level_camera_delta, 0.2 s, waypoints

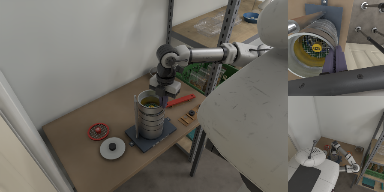R 70 594 587, -2 100 -4, 84 -1 -54, 3. Base. Camera 809, -1 68 73, 100 2 0

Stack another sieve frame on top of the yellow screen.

R500506500500500500498 B500500500
